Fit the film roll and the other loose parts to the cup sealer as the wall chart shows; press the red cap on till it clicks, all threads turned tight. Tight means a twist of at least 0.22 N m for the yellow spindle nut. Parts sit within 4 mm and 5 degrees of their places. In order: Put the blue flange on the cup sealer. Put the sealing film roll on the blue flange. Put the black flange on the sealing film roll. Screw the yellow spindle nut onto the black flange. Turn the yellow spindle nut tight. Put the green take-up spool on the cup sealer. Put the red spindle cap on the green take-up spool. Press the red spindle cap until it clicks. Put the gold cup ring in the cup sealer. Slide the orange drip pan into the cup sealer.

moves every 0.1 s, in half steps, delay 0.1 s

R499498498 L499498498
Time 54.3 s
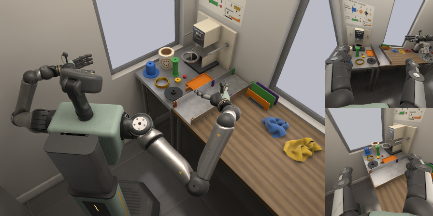C548 R553730482478529593597503522126t500425645i523574647m500574647r477574647e526751367 L392723529595508530530486406126t500576645i523426647m500426647r477426647e286777482

hold
L497500499497500499500
R497498497 L499502498492500496500
L499502498489500493500
L500502500484500491500
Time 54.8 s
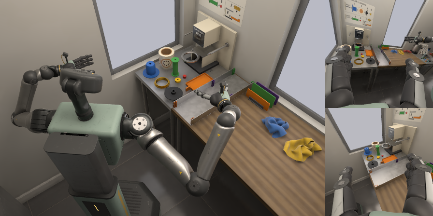C548 R553730482478529593597503522126t500425645i523574647m500574647r477574647e526751367 L392724529595507529530481407126t500576645i523426647m500426647r477426647e287778482

L503502501480500490500e500508494
L503504501474500488500
L503504501469500485500
L503506503464502483500e505516490
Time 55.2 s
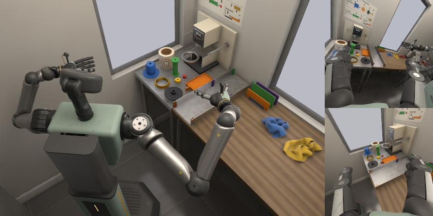C548 R553730482478529593597503522126t500425645i523574647m500574647r477574647e526751367 L393725530596504528528464411126t500576645i523426647m500426647r477426647e287780481

L503506503461502480500
L501508504457502479500e507520483
L502508506452502477500e507520483
L503510508446502474500e509524482
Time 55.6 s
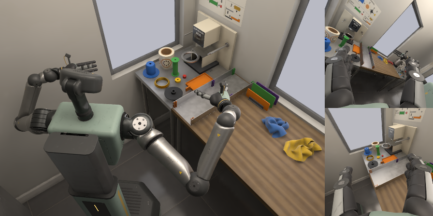C548 R553730482478529593597503522126t500425645i523574647m500574647r477574647e526751367 L394726531596497527517431430126t500576645i523426647m500426647r477426647e289785478

L503512508446504472500e510528480
L501514508441504472500e511528477
L499514509439504471500e512526474
L498516511434506468500e513528472
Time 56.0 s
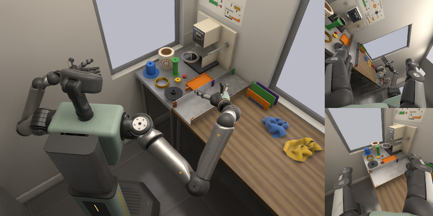C548 R553730482478529593597503522126t500425645i523574647m500574647r477574647e526751367 L395729534595488528498406467126t500576645i523426647m500426647r477426647e291791473

L496518512431508467500e513528470
L494520513429508466500e514528468
L495524515427508462500e515530463
L493526515425508461500e515528459
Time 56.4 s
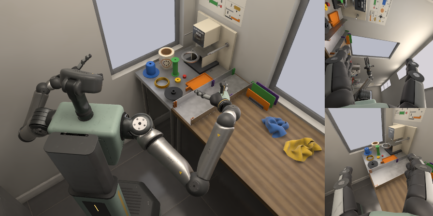C548 R553730482478529593597503522126t500425645i523574647m500574647r477574647e526751367 L394734537593479531472406520126t500576645i523426647m500426647r477426647e294797466

L489528517424510459500e515528459
L485532518423512457500e516526456
L485536518423512455500e516526454
L483538517422512453500e517522452
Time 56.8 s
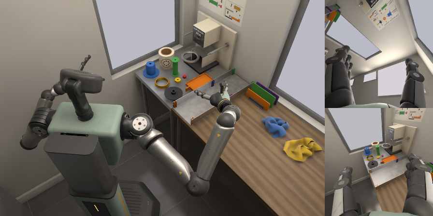C548 R553730482478529593597503522126t500425645i523574647m500574647r477574647e526751367 L392740541588471538452439563126t500576645i523426647m500426647r477426647e297801459

L480540516424512453500e516520450
L478544516423514451500e516518448
L476548517424514448500e517516447
L474550516426512447500e517514445
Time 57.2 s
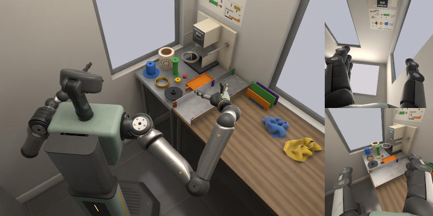C548 R553730482478529593597503522126t500425645i523574647m500574647r477574647e526751367 L387751545579465551450512586126t500576645i523426647m500426647r477426647e301806445

L472554512428512445500e518512443
L471558508429512442500e518510443
L468558507433510441500e518508443
L468562505435508442500e518504443
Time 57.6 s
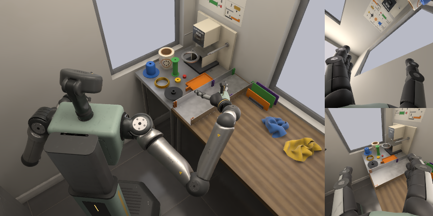C548 R553730482478529593597503522126t500425645i523574647m500574647r477574647e526751367 L381763548568464564475571566126t500576645i523426647m500426647r477426647e305809432

L469562502437508442500e517502445
L468564499441508440500e519500445
L466564495445504441500e517496447
L466566493447504440500e517494445
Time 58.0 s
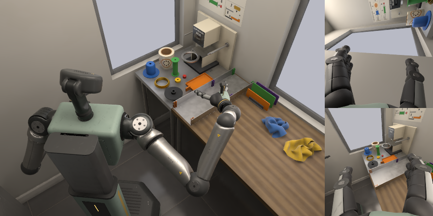C548 R553730482478529593597503522126t500425645i523574647m500574647r477574647e526751367 L374777548555468577516595527126t500576645i523426647m500426647r477426647e309808420

L467564490450502443500e516494450
L466562489455500444500e517492452
L467560484457498445500e515490452
L469556483462498447500e514488457
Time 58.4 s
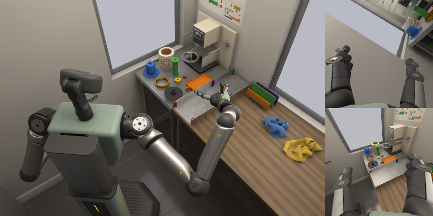C548 R553730482478529593597503522126t500425645i523574647m500574647r477574647e526751367 L367791545544476587555583495126t500576645i523426647m500426647r477426647e312806410

L470556481465496449500e515488459
L472552480468496452500e514488461
L474550480471494455500e513488464
L473546478473494459500e513486466
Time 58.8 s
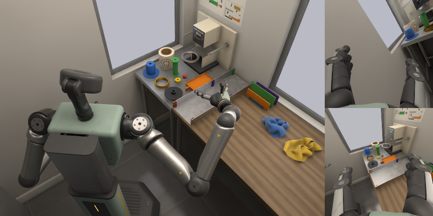C548 R553730482478529593597503522126t500425645i523574647m500574647r477574647e526751367 L361802542534483592579558481126t500576645i523426647m500426647r477426647e314804403

L476542479476494462500e512488468
L476538481479494465500e512488473
L481536481482494468500e508488476
L481530481486494471500e507490478
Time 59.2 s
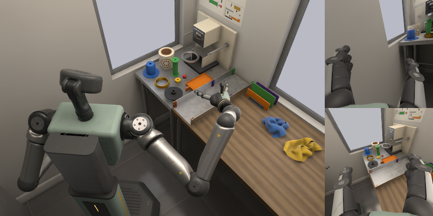C548 R553730482478529593597503522126t500425645i523574647m500574647r477574647e526751367 L356811537526491596593530478126t500576645i523426647m500426647r477426647e317802397

L484526484488494477500e509492482
L487520488490494482500e507492485
L490516489493496486500e504494488
L491512493494496489500e503496490
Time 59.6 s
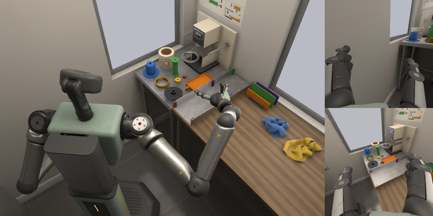C548 R553730482478529593597503522126t500425645i523574647m500574647r477574647e526751367 L353817533521495598597511480126t500576645i523426647m500426647r477426647e318799392

L494508496495498493500
L497504497
L497502499499500498500
hold
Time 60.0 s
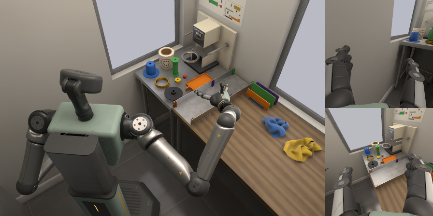C548 R553730482478529593597503522126t500425645i523574647m500574647r477574647e526751367 L352818533519497598598507481126t500576645i523426647m500426647r477426647e319799391

hold
hold
hold
L496500501
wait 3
R498496501 L498498501
R498490501e500492500 L498492501e500492500
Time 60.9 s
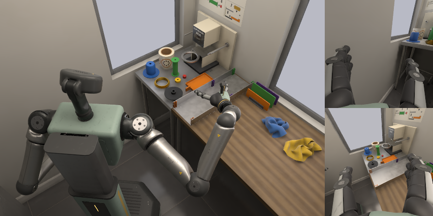C548 R553730482478529593597503522126t500425645i523574647m500574647r477574647e526751367 L352817533519497598598507481126t500576645i523426647m500426647r477426647e319799391

R496482501e500484500 L498484501e500482500
R496474501e500474500 L498476501e500474500
R498468501e499466498 L498468501e500468500
R498458501e500460500 L498458501e500462500
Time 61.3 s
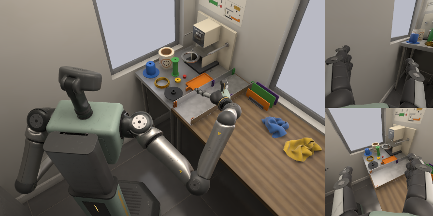C548 R553725482478529593597503522126t500425645i523574647m500574647r477574647e526745367 L352812533519497598598507481126t500576645i523426647m500426647r477426647e319794391

R498450501e503458501 L498452501e499458498
R498450501e503458503 L498452501e499458498
R498452501e501458502 L498454501e498458501
R496456501e500458500 L498460501e500458500
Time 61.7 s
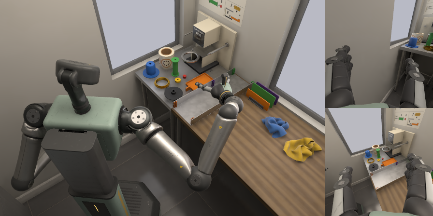C548 R553714482478529593597503522126t500425645i523574647m500574647r477574647e527736367 L352801533519497598598507481126t500576645i523426647m500426647r477426647e318784391

R496460501e497460499 L498462501e500460500
R497458499e499460498 L498460501e500460500
R497458499e500460500 L498460501e500460500
R498458501e500460500 L498460501e500460500
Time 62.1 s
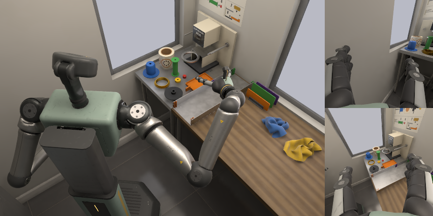C548 R553705482478529593597503522126t500425645i523574647m500574647r477574647e527727367 L352793533519497598598507481126t500576645i523426647m500426647r477426647e318776391

R496460501e500460500 L498460501e500460500
R496460501e500462500 L498462501e500460500
R496458501e500460500 L498460501e500460500
R498456501e500458500 L498458501e500458500
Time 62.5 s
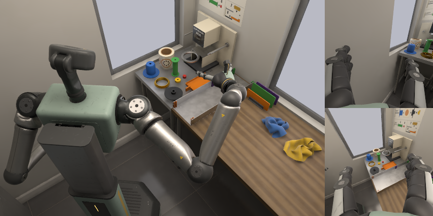C548 R553696482478529593597503522126t500425645i523574647m500574647r477574647e527718367 L352784533519497598598507481126t500576645i523426647m500426647r477426647e318767391

R498458501e500460500 L496460501e500458500
R498454501e500458500 L496458501e500458500
R496456501e500458500 L498458501e500458500
R496458501e500458500 L497458499e500458500
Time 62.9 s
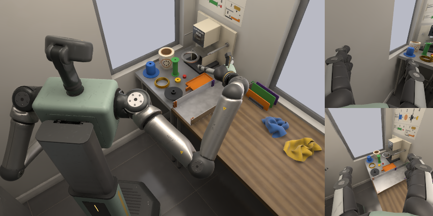C548 R553687482478529593597503522126t500425645i523574647m500574647r477574647e527709367 L352775533519497598598507481126t500576645i523426647m500426647r477426647e318757391

R496460501e497462499 L497462499e500460500
R498460501e500462500 L498462501e500462500
R498462501e500462500 L498464501e501462502
R498458501e500462500 L498460501e500460500
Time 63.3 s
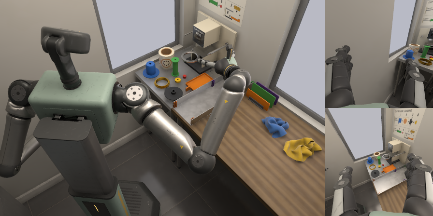C548 R553679482478529593597503522126t500425645i523574647m500574647r477574647e527700367 L352766533519497598598507481126t500576645i523426647m500426647r477426647e318749391

R496458499e499460498 L498460501e502460499
R496458499e499460498 L498460501e500460500
R496462501e500462500 L496464501e500462500
R498460501e500460500 L498460501e500460500
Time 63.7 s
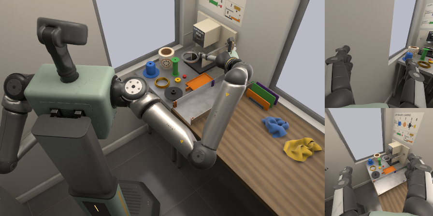C548 R553670482478529593597503522126t500425645i523574647m500574647r477574647e526692367 L352758533519497598598507481126t500576645i523426647m500426647r477426647e318740391

R498458501e500460500 L498460501e500460500
R496460501e500462500 L498462501e500460500
R496468501e497464499 L496470501e503462501
R496476501e495472498 L498478501e503468501
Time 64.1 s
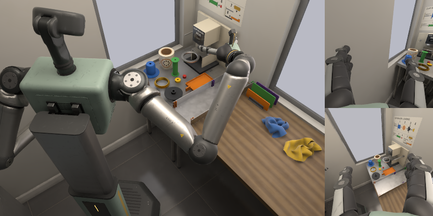C548 R553662482478529593597503522126t500425645i523574647m500574647r477574647e526683367 L352750533519497598598507481126t500576645i523426647m500426647r477426647e319731391

R496484501e497484499 L498486501e501482502
hold
hold
hold
hold
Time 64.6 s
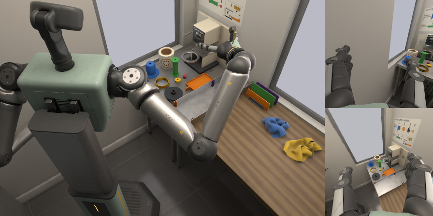C548 R553660482478529593597503522126t500425645i523574647m500574647r477574647e526681367 L352748533519497598598507481126t500576645i523426647m500426647r477426647e319729391

hold
B502500495
B505499487
B509498477
B513496469
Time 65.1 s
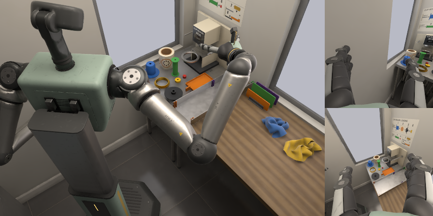C548 R556660478481528594598503519126t500425645i523574647m500574647r477574647e525681364 L357748536523497597597507477126t500576645i523426647m500426647r477426647e318729397

B516496461
B519495453
B522494446
B525493440
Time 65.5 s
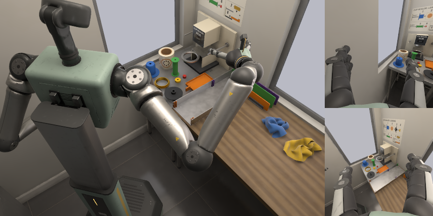C548 R565660467492529596600503507126t500425645i523574647m500574647r477574647e521681359 L374748548534497594594507466126t500576645i523426647m500426647r477426647e319729411

B527493434
B529492428
B530491424
B531491422
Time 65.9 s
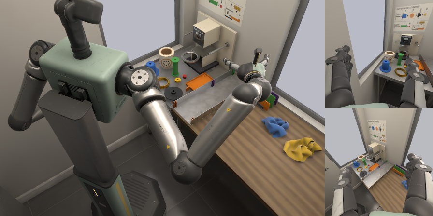C548 R578660442515529595599503484126t500425645i523574647m500574647r477574647e509681345 L411748565555497583583507445126t500576645i523426647m500426647r477426647e327729447

B532490420
B532490420
B533490418
R500500500 B532491419
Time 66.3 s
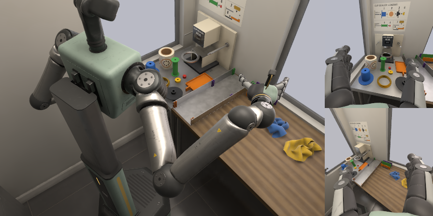C548 R585660413537529588592503460126t500425645i523574647m500574647r477574647e495681336 L454748573574497567567507426126t500576645i523426647m500426647r477426647e343729479

B532491420
B530491424
B529491428
B527492432
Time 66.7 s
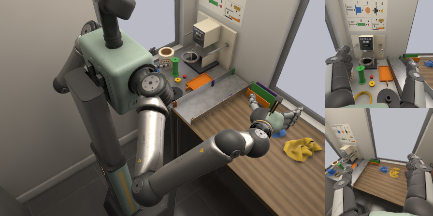C548 R585660388555529579582503442126t500425645i523574647m500574647r477574647e483681331 L490748571586497551551507414126t500576645i523426647m500426647r477426647e359729499

B525493437
B523494443
B521495449
B517496457
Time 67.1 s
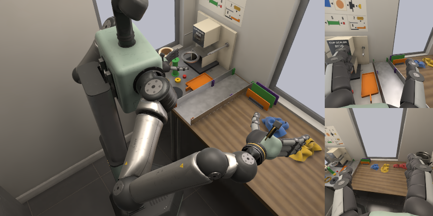C548 R581660363570529566568503427126t500425645i523574647m500574647r477574647e467681329 L524748562595497532532507406126t500576645i523426647m500426647r477426647e385729520

B513496466
B510497475
B507498483
B504500492
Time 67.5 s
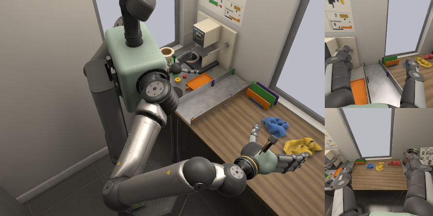C548 R577661353575529560562503421126t500425645i523574647m500574647r477574647e461681328 L538748556597497524525507403126t500576645i523426647m500426647r477426647e395729526

hold
hold
hold
hold
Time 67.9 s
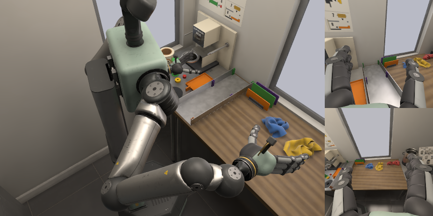C548 R577660353575529560562503421126t500425645i523574647m500574647r477574647e461681329 L538748557597497524524507403126t500576645i523426647m500426647r477426647e395729527

hold
hold
hold
hold
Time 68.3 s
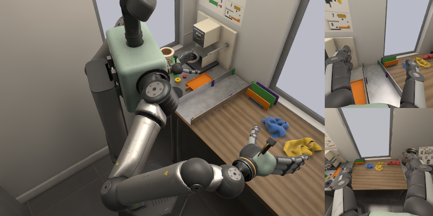C548 R577660353575529560562503421126t500425645i523574647m500574647r477574647e461681329 L538748556597497524524507403126t500576645i523426647m500426647r477426647e395729527

hold
E510502
E533507
E565514
E598520
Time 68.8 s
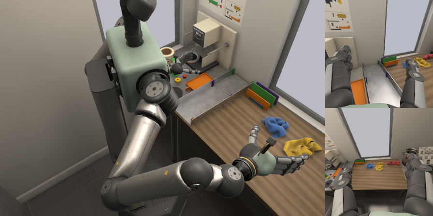C548 R577660353575529560562503421126t500425645i523574647m500574647r477574647e461681329 L538748556597497524524507403126t500576645i523426647m500426647r477426647e395729527

E624526
E640529
E644530
E636528
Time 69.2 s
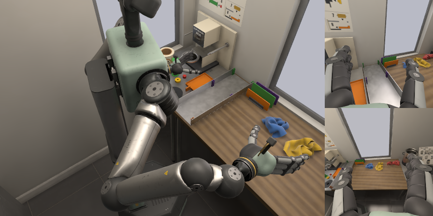C548 R577660353575529560562503421126t500425645i523574647m500574647r477574647e461681329 L538748556597497524524507403126t500576645i523426647m500426647r477426647e395729527

E615524
E584518
E549511
hold
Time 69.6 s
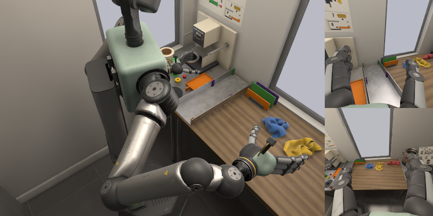C548 R577660353575529560562503421126t500425645i523574647m500574647r477574647e461681329 L538748556597497524524507403126t500576645i523426647m500426647r477426647e395729527

hold
hold
hold
hold
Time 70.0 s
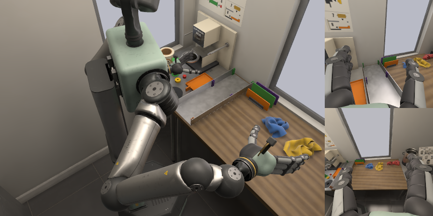C548 R577660353575529560562503421126t500425645i523574647m500574647r477574647e461681329 L538748556597497524524507403126t500576645i523426647m500426647r477426647e395729527

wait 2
Lt500505497i500495497m500495497r500495497
Lt500515491i500485492m500485492r500485492
Lt500522484i500478487m500478487r500478487
Lt500522482i500478485m500478485r500478485
Li500485489m500485489r500485489
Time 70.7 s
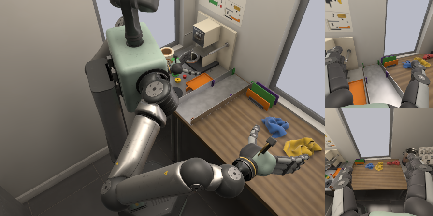C548 R577660353575529560562503421126t500425645i523574647m500574647r477574647e461681329 L538748556597497524524507403126t500593633i523406635m500406635r477406635e395729527

hold
hold
hold
L483512517495492504500t500499501i500502501m500502501r500502501
